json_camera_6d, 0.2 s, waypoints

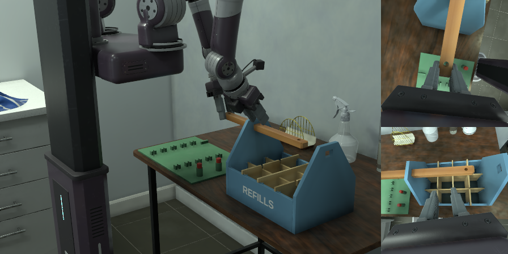R 191 -27 1442, 51 59 63, 65 22 -73, 30. L 124 -40 1748, 21 98 0, -85 18 -50, 26. Base. Camera 701, -3 -95 -30
{"right": {"position": [0.191, -0.027, 1.442], "rotation": [0.567, -0.778, 0.270, 0.646, 0.217, -0.732], "gripper": 0.030}, "left": {"position": [0.124, -0.040, 1.748], "rotation": [0.490, -0.107, -0.865, -0.847, 0.177, -0.501], "gripper": 0.026}, "base": [0.000, 0.000, 0.000]}

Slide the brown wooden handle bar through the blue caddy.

{"right": {"position": [0.190, -0.027, 1.442], "rotation": [0.565, -0.780, 0.270, 0.644, 0.213, -0.735], "gripper": 0.030}, "left": {"position": [0.150, -0.029, 1.708], "rotation": [0.483, -0.117, -0.868, -0.850, 0.176, -0.496], "gripper": 0.000}, "base": [0.001, 0.000, 0.000]}
